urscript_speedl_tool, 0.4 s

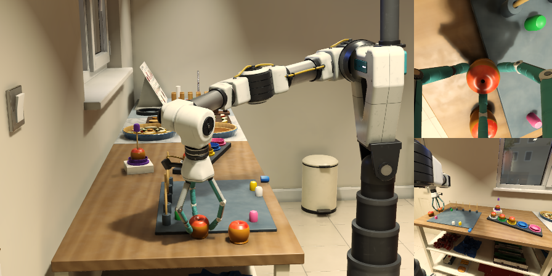R -29 542 1375, 0 98 21, 70 -15 69, 50, tips 0 -32 199, 28 16 199, -27 16 199. Base. Camera 1379, 0 22 98, 100 1 0

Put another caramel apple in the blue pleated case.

speedl(in_tool([0.020, 0.022, -0.095, 0.01, -0.02, 0.00]), a=5)
rq_move(203)
set_thumb([0.000, 0.000, 0.000])
set_index([0.000, 0.000, 0.000])
set_middle([0.000, 0.000, 0.000])
set_base([0.000, 0.000, 0.000])
